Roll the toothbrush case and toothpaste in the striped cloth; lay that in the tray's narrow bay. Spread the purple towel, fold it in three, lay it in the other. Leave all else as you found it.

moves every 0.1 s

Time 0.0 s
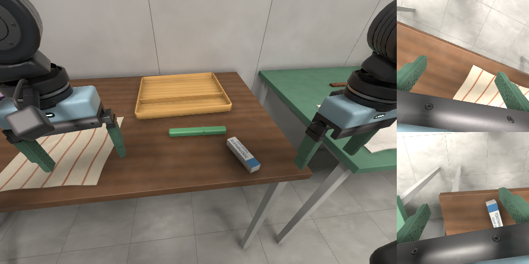C541 R565564305500600500404500472110e634529280 L451561300500600500404500471110e392520252 E484541

hold
R500498500 L500498500
R500493500e499501503 L500493500e500505503
R500487500e498499504 L500486500e501504505
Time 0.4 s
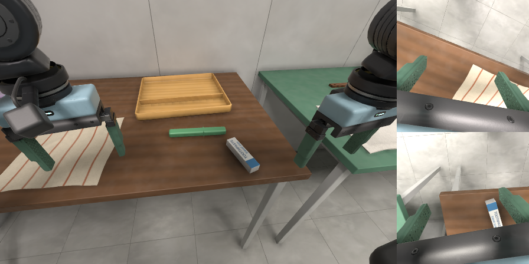C541 R564563305500600500404500472110e634531281 L450560300500600500404500471110e392522253 E484541

R500482500e498494504 L500481500e502498503
R500477499e497492504 L500477499501500500500e503496504
R499475499501500500500e497489504 L500475500e504492503
R499479500e498488502 L500479500e503489502
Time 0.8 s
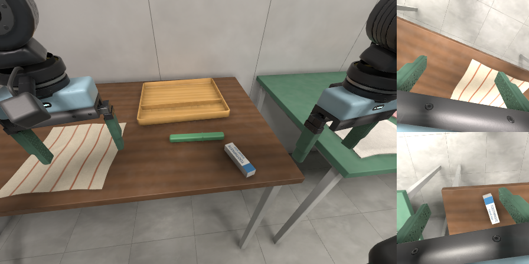C541 R564561307500600501404500471110e632535285 L450558302500600501404500471110e393528256 E484541

R500480501e499486501 L500480500e503487501
R500479501e498485501 L500479500e503485501
R500479500e498485501 L500479500e503486501
R500481499e499485500 L500481500e503486500
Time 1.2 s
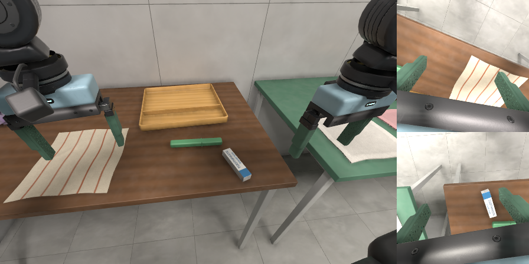C541 R563561310500600501404500472110e630538288 L449558304500600501404500471110e393531259 E484541

R500482500500500501500e499487500 L500482500e503486500
R500484500e499488501 L500484500e502488500
R500485500500500500500e499488500 L500485500e503489499
R500482500e498485500 L500482500e503486499
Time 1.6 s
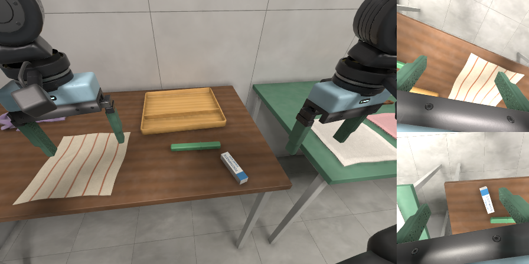C541 R562562312499600501404500472110e629540291 L448558307500600501404500471110e394534261 E484541

R500479500e498483500 L500478500e504484499
R500482500e498486500 L500482500e504487499
R500482500e498486499 L501483500e504486498
R499481500e498483498 L500481500e505484497
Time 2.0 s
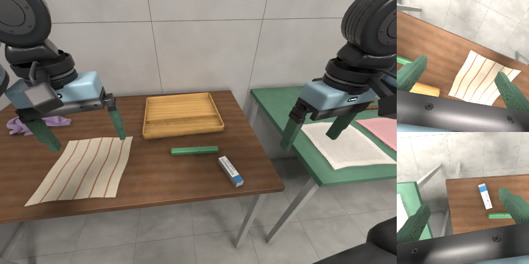C541 R561563316499600501404500472110e627544294 L447560310500600501404500471110e394537264 E484541

R500484500e499483497 L500484500e505486496
R500490500e499489497 L500491501e505492497
R500497500499500500500e498498500 L500498501499500500500e505502500
R500501501 L499502501e503507502
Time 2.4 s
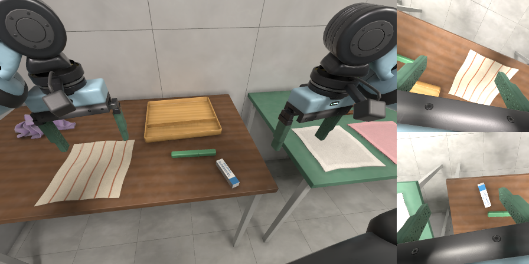C541 R560568320500600500404500472110e625547297 L446565315500600500404500471110e395542267 E484541

R500500501 L500501500
hold
hold
hold
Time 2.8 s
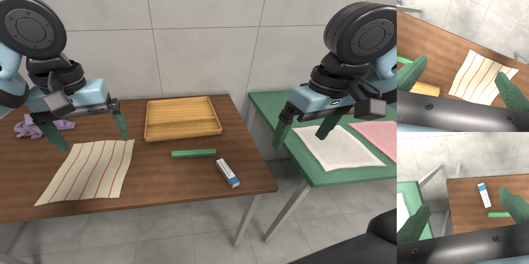C541 R560567320500600500404500472110e625547298 L446564314500600500404500471110e395543267 E484541

B501501499
B505505498
B510510496
B516515493
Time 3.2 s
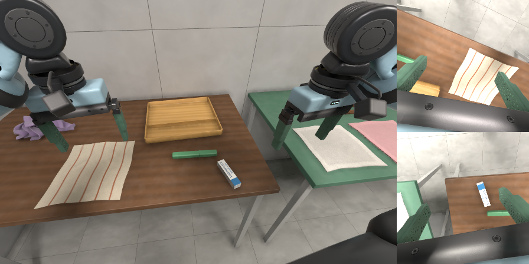C541 R560567320499600500404499472110e625547298 L446564314500600500404500471110e396543267 E484541

B521519491
B525523490
L499500501 B528527488
B531530486
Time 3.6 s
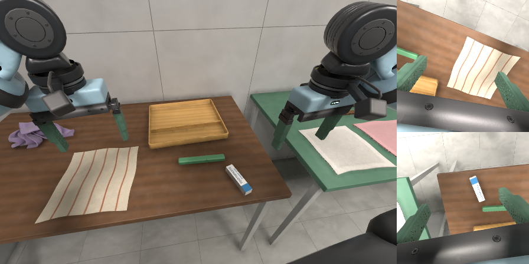C541 R560567320499600500404499472110e624547298 L446564314500600500404500471110e395543267 E484541

B534532485
B537534485
B538535484
B539536484
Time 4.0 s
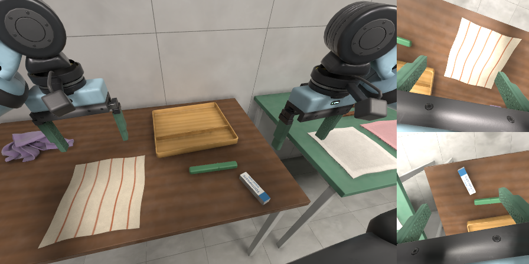C541 R560567320500600500404500472110e627547297 L446564314500600500404500471110e398543265 E484541

B539536483
B538536483
B537534484
B535532486
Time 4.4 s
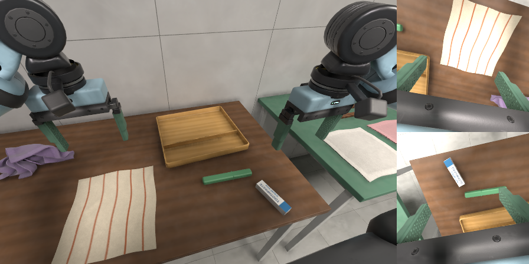C541 R560567320500600500404500472110e625547297 L446564315500600500404500471110e396543267 E484541

B532530487
B528527488
B525524489
B521520491
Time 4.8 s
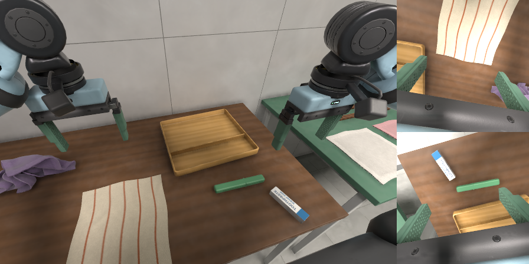C541 R560567320500600500404500472110e625547297 L446564315500600500404500471110e396543267 E484541

B516515493
B511510495
B506506497
hold
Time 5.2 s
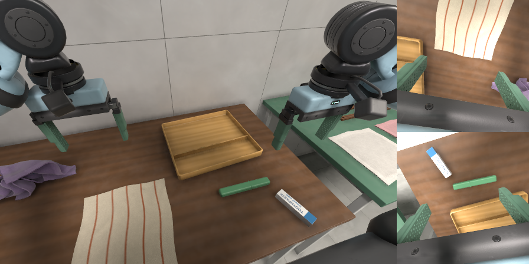C541 R560567320500600500404500472110e625547297 L446564314500600500404500471110e396543267 E484541

hold
hold
hold
hold
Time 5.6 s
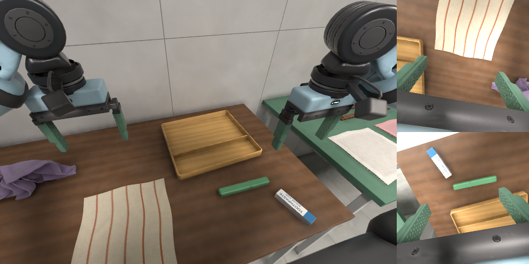C541 R560567320500600500404500472110e625547298 L446564314500600500404500471110e395543267 E484541

hold
hold
hold
E507504
E527515
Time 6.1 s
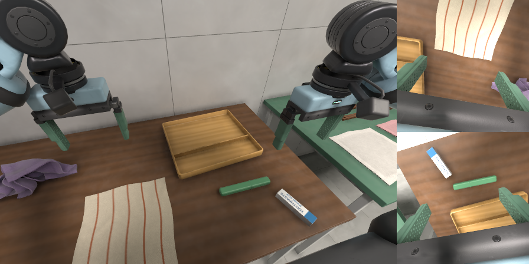C541 R561567319500600500404500473110e626547296 L447564315500600500404500473110e396543269 E485541

E550528
E563536
E555531
hold
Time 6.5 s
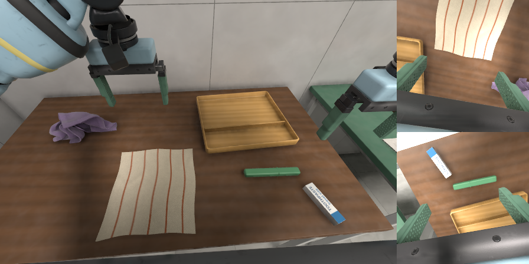C549 R581564305500600500400500496110e638544267 L469561328500600500400500496110e408540295 E498549

hold
hold
hold
hold
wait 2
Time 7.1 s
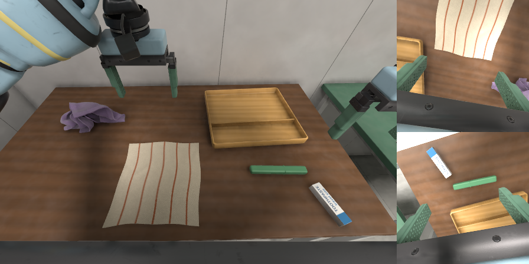C550 R583564302500600500400500500110e639544263 L472561329500600500400500499110e411539298 E500550

R501505499500499500500 L506505499501503499500e500497500
R503511499500498500495e504499492 L514511499501507499495e501494500
R505519498500497500500e507496485 L525519498502513498500e505491501
R507525497500497500492e508499482 L535526497504518496496e509491503
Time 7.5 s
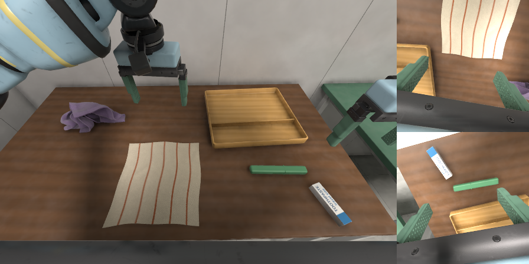C550 R585570302500600500400500496101e641543259 L480567329502600502401502514101e412537298 E500550

R508529497500496500500e508504482 L540531496504520495500e514501505
R508531497500495500496 L541533496504521495496
R508531497500495500500 L542533496504522495500
R508532496500495500496 L542534495504522496496
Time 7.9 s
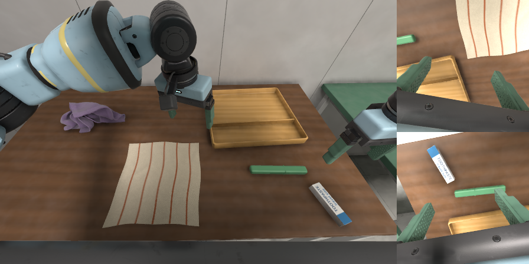C550 R588582301500600500400500490097e644546252 L496580328510599506409506541097e419541301 E500550

R508532496500495500500 L542533496504522496500
R508532496500496500496 L542533496504522495496
R508531497500496500500 L542533496504521495500e525518502
R508531497500495500496 L542532495505521495495
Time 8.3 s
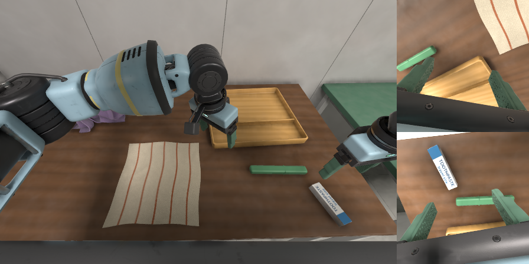C550 R592598299500600500402500482085e646548246 L517597326519598507431508572084e431550303 E500550

R508531497501495500500 L542532495505522495500
R508532496501495500496 L542533495504522495496
R508531496500495500500 L542533495504521495500
R508531497500496500497 L541533495504521495496
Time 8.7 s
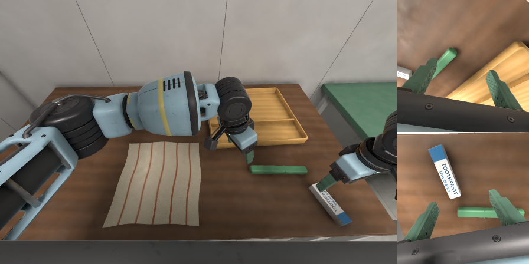C550 R596612297500600500403500475078e647550242 L535611324528596505459507591076e444559302 E500550

R508531497500496500500 L541533495505522495500
R509532496500495500500 L541533495505522495500
R513532495500495500500 L540532495504520496500e535514489
R515530494500495500500 L536530495504518496500
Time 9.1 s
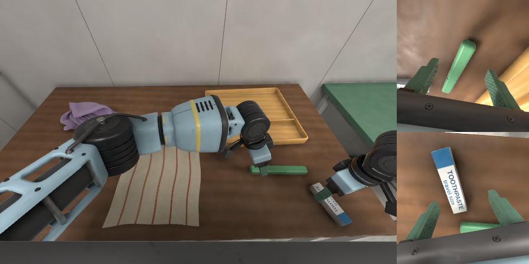C550 R600624296500600500405500469078e648551239 L551624323534594502487503599076e460567298 E500550

R514523494500496500500 L526523497503514497500
R511515495501497500497 L516515499502509498500
R506507497 L507507499501504499500
hold
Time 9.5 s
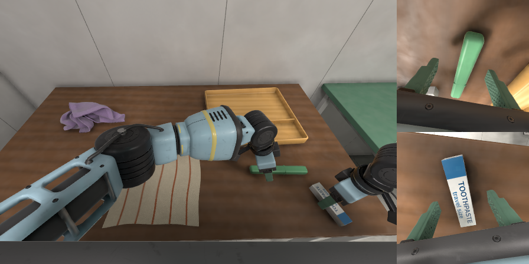C550 R605631293500600500407500464075e648551236 L559631322537593499502500600076e468571294 E500550

hold
L500500501500500500500
hold
L500500500
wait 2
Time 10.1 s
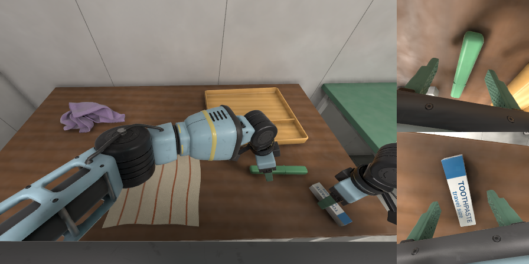C550 R605631294501600500407501465075e648551236 L559631322537593499502500600076e468570294 E500550

R501503501500501500482 L499503502500499500480
R501506501500502500476 L498507503500499500473
R501509500 L498510503500499500500
R501510500500501500492 L499511502500499500488
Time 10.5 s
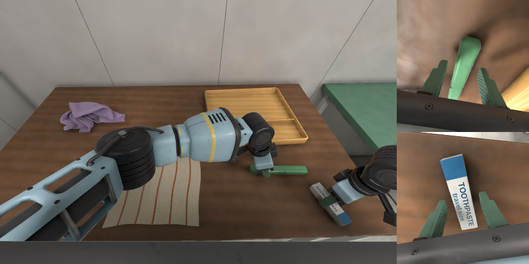C550 R605634294501600500406501466047e648552237 L559634323537593500501500600046e468572293 E500550

R501512500 L500511500
R500512500 L500511500
R500510500 L500509500
R500507500 L500506500
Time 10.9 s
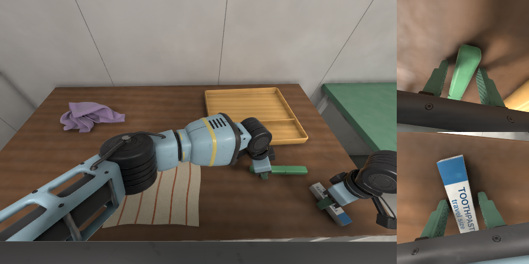C550 R605639294501600500406501467048e648554238 L559639323537593500500500600046e469574292 E500550

L500503500
R500501500500500500497
R500500500500500501497
R500500500500500500481 L500502500499500500476
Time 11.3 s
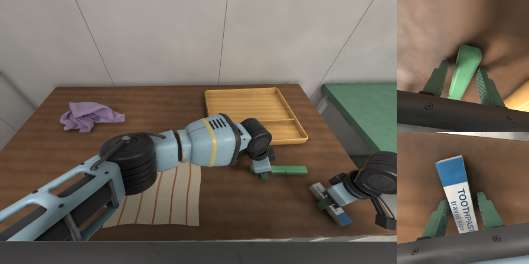C550 R605639294500600500406500467045e648554238 L559639323538593500500499600046e469574292 E500550

hold
hold
hold
hold
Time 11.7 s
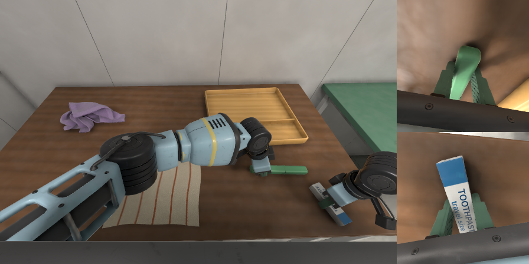C550 R605639294501600500406501467029e648554238 L559639323538593500500499600027e469574292 E500550

hold
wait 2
R500496500499498500500 L497494498
R498490500499496500500 L493485497
R496481501500493500500 L485471498
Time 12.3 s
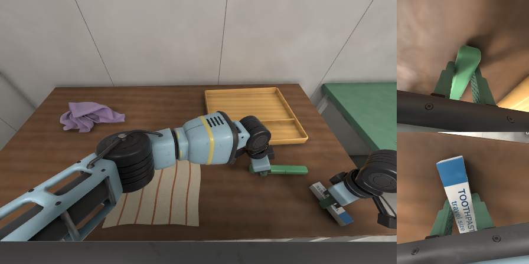C550 R605637294500600500407500464029e647553238 L557636323538593500500500600027e466573293 E500550

R493475500500490500500 L476465496500500500500e467482516
R489474501500489500500 L463471495e456484515
R484477501500488500500 L453482493500500500500e448492511
R473483504500488500500 L447492492e443499506
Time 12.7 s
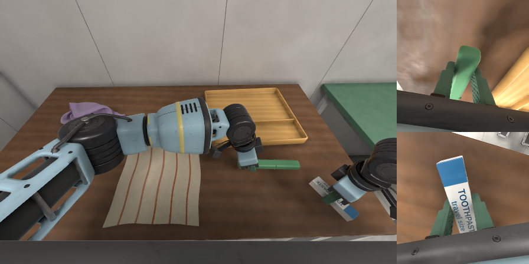C550 R601628294500600500413500451029e648552238 L545625321537593500500500600027e448568299 E500550

R461490505500488500500e492511528 L443498492e441500501
R452495506500488500500e487515537 L441500491e440500496
R448498507500488500500e482519542 L440501491e441499492
R447500507500488500500 L440501490499499500500e442498488
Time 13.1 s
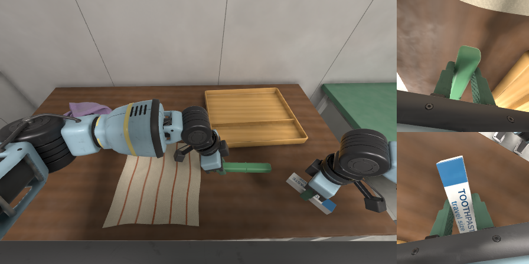C550 R580624297500600500425500434029e642558253 L517623316538593501500499600027e422568298 E500550

R447500508500488501500 L441501490
R447500507500488501500 L441501491
R446499507500488500500 L441501491500500501500
R446499507500488500500 L442500491
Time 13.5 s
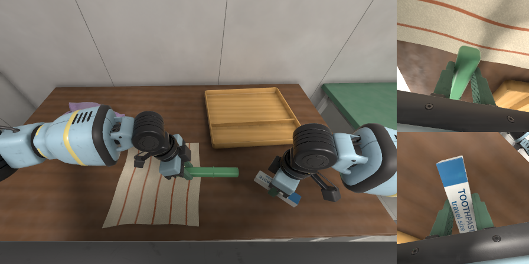C550 R557624300500600500438500421029e628567272 L491623311538593501499500600027e398566288 E500550

R447500507501488500500e458510539 L442500491e451489467
R447500507501488500500 L441501491e454487464
R447499507500488501500 L441501491e457487460
R447500507500488501500 L442501491e460488457
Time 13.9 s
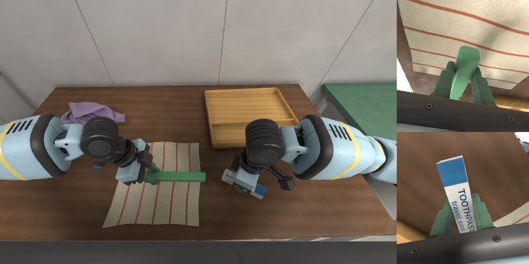C550 R533624303500600500454500411029e608571288 L466624307538593501499500600027e378561272 E500550

R447499507500487500500 L442500491e465487456
R447499507500487500500 L442501490e470487455
R447499507501488500500 L442500491500499500500e474485454
R447500507501488500500 L441500491e479484455
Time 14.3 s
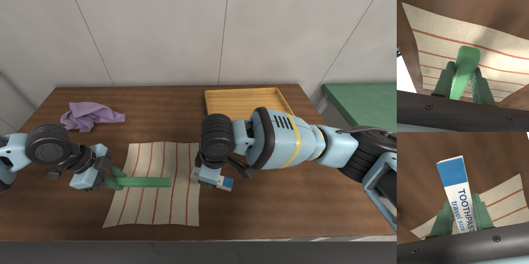C550 R510624306500600500471500404029e586572297 L441623302538592501498500600027e364555252 E500550

R447500507500488501500 L442500491
R447500507500488501500 L448500492500500501500
R449502507501488500500 L455501493
R452508505501489500500 L469500495
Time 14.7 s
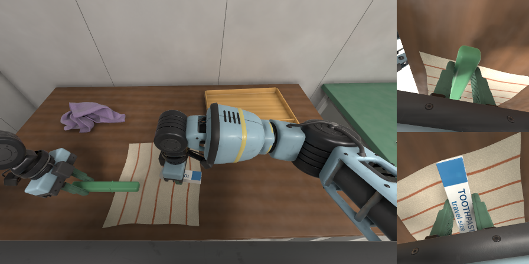C550 R487625309501600500490500401029e562571300 L418624298538593501498500600027e359550235 E500550

R459514503500490501500 L484500498
R471515502500492501500 L495500499
R483512502501495501500 L499500500
R492507500
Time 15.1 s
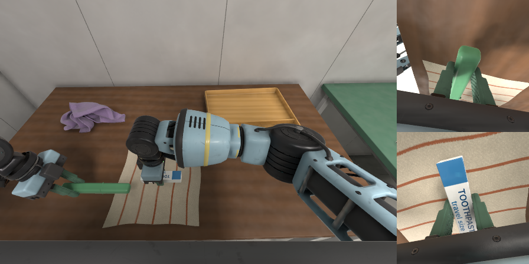C550 R474630310500600500501500400029e549573298 L413624297538593501498500600027e358549232 E500550

R498503500500499500500
hold
hold
R501504500
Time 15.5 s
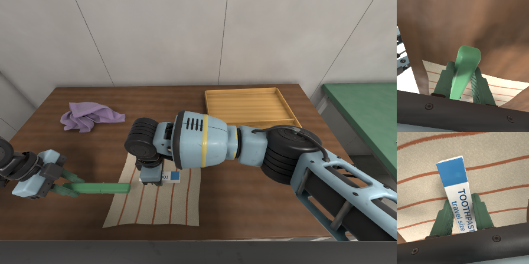C550 R472631310500600500503500400029e548573297 L413624297537593501498500600027e358549233 E500550

R500509500
R500514500
R500517500
R500515500
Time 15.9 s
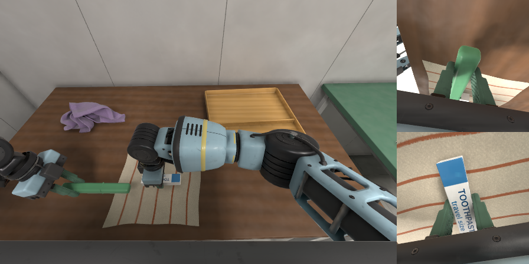C550 R473637310500600500503500400029e548576296 L413624297537593501498500600027e358549233 E500550

R500511499500500500515
R500506500
hold
hold
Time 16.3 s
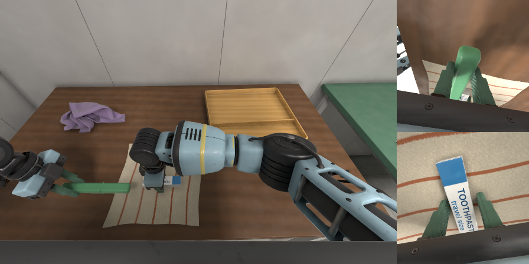C550 R473640310500600500503500400044e547577295 L413624297537593501498500600027e358549233 E500550

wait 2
R500499500
R500491500
R501482499e503489506
R506476496 L502500500
